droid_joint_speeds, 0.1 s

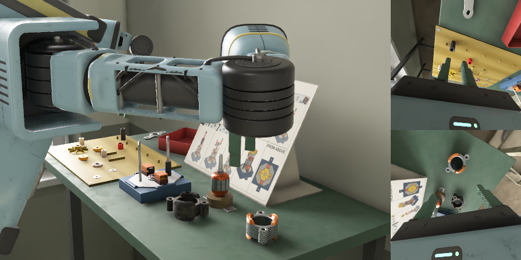R joints 118 69 -84 124 -88 94 -65, 414 -319 160, 0 0 -100, -87 -50 0, 94. L joints 125 43 -111 75 108 -91 28, 540 335 89, -31 0 -95, -1 -100 0, 26. Torso joints 381. Base. Camera -297 -1055 500, 60 75 -28, 78 -63 0

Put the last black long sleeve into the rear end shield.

[0.01, 0.00, 0.01, 0.00, 0.01, 0.01, 0.01, 0.14, -0.04, -0.02, -0.12, -0.11, 0.00, 0.11, -0.12, 0.77, -0.004, 0.000, 0.000, 0.00]
